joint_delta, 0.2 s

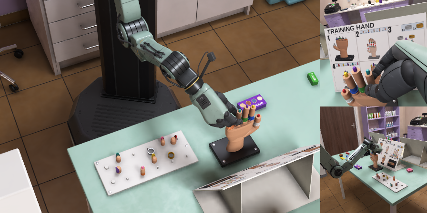R joints -35 18 102 25 -69 33, 530 483 201, -24 67 -70, 94 34 1, 5, tips 19 40 149, 21 73 150, 8 54 76, -13 52 68. Torso joints 669. Base. Camera 1562 367 1562, -60 -8 -79, -14 99 1

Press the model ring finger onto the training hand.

R500500500500500500501t501500500i500501500m500500500r500500500 B500500500
